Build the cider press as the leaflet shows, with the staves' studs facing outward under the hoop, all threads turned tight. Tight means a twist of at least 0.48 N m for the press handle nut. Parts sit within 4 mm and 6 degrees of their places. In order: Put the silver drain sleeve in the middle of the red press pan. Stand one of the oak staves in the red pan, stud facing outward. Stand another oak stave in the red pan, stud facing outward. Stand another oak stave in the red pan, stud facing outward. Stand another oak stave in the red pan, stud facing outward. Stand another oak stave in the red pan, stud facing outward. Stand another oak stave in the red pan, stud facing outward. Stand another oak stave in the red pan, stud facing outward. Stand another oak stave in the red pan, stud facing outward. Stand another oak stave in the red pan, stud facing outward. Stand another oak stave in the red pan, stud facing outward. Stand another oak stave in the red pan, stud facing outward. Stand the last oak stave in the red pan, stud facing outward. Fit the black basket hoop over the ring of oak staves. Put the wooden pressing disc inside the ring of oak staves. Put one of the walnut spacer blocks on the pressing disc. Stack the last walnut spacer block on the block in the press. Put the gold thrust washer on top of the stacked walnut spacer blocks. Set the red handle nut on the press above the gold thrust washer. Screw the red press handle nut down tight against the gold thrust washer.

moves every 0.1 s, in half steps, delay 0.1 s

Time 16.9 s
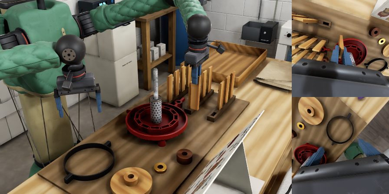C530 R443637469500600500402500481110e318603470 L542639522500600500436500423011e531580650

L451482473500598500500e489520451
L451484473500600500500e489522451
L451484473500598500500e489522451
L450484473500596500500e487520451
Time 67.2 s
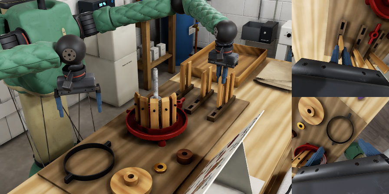C530 R443637469500600500402500481110e317603470 L572647548500600500418500558011e541592672

L413420504500486500500
L390436499500482500500
L381446495499482502500e487468486
L375452487499480502500e484464475
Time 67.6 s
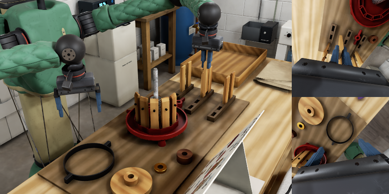C530 R443637469500600500402500481110e318603470 L550633548500600500412501548011e538584674

L376452483499480502500e483466466
L376452475499480502500e482468455
L380452469499480502500e478468446
L381452464500480500500e473466436
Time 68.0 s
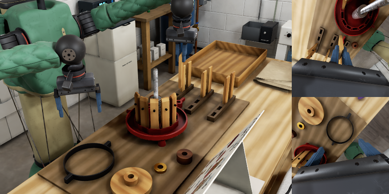C530 R443637469500600500402500481110e318603470 L528624543500600500407500536011e535577671

L383454458500480500500e469468428
L387466453500480500500e466470422
L392482448499480502500e468478418
L403520447499482502500e474498418
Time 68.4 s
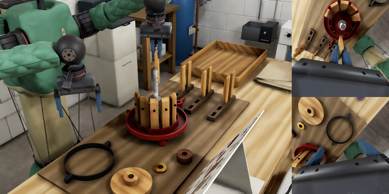C530 R443637469500600500402500481110e318603470 L501617532500600500402500520011e527567656

L418556451499486502500e481518422
L440584464499490502500e491534431
L456594473500492500500e498542443
L477584487e503542459
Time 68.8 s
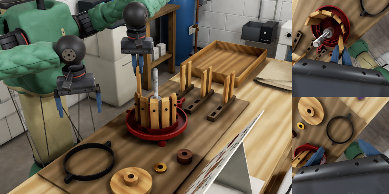C530 R443637469500600500402500481110e318603470 L488630523500600501401499512011e524568646

L487570496498498499500e506540471
L493546502e506532479
L497526503e503524482
L499510502
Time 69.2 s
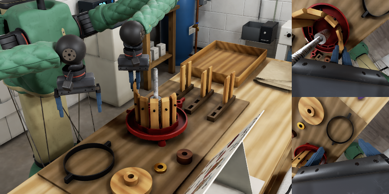C530 R443637469500600500402500481110e318603470 L485643522500600500401500511011e525574642

hold
hold
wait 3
L501496504
hold
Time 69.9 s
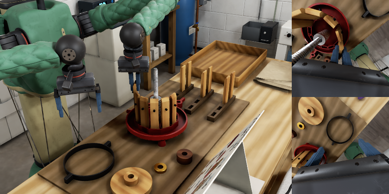C530 R443637469500600500402500481110e318603470 L485644522500600500401500511011e526575642

hold
hold
L501500504
L501504504
L501506502
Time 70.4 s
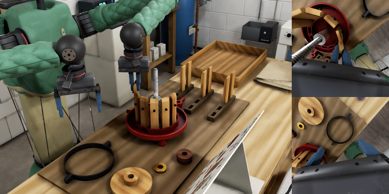C530 R443637469500600500402500481110e318603470 L485645522500600500401500511011e526575642

L499506502
L499506504
L499508504
L501508502
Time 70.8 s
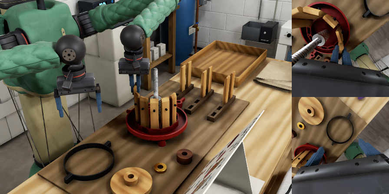C530 R443637469500600500402500481110e318603470 L485647522500600500401500511011e526577642

L501508502
L501506504
L499508504
L499508502
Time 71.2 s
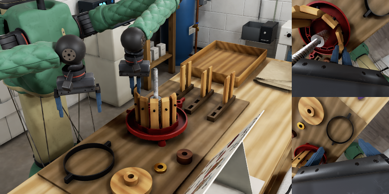C530 R443637469500600500402500481110e318603470 L485649522500600500401500511011e527578641

L499508502
L501506504
L501506504
L499504502
